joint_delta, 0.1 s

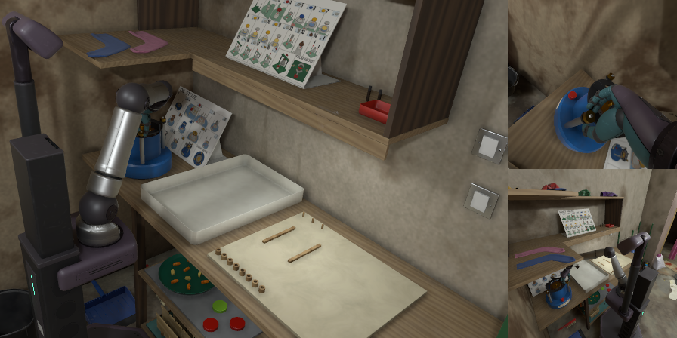R joints -21 29 23 76 25 59 -70, 434 407 218, 0 0 -100, -17 99 0, 30, tips 15 23 124, 24 69 125, 6 69 125, -10 40 66, -21 39 60. Torso joints 566. Base. Camera -425 -1172 1008, 61 64 -46, 75 -66 9

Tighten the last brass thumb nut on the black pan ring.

R500500500500500500500493t500503500i500495500m500495500r500500500l500500500
